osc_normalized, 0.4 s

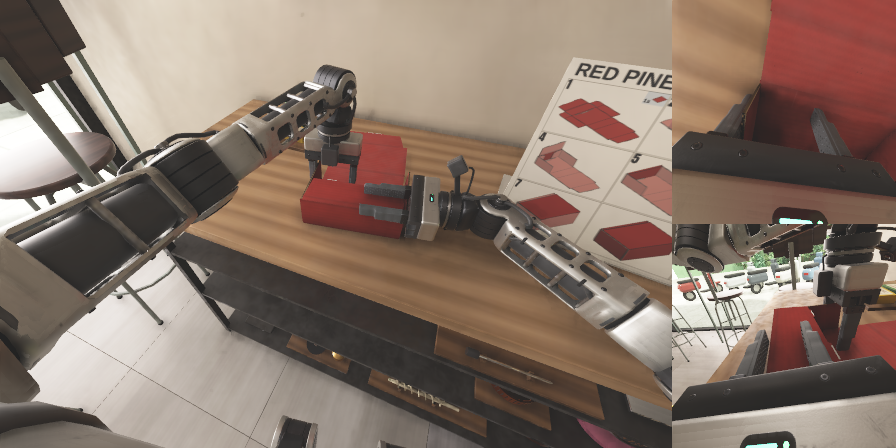R 483 30 935, 5 100 -3, 99 -5 11, 42. L 583 118 875, -5 1 -100, 0 -100 -1, 73. Base. Head 11 47. Camera 115 16 1254, 67 14 -73, 20 -98 0

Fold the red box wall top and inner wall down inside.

[0.004, 0.009, 0.001, 0.000, 0.000, 0.000, 0.23, 0.000, 0.000, 0.000, 0.000, 0.000, 0.000, -0.35, 0.000, 0.000, 0.000, 0.000, 0.000]
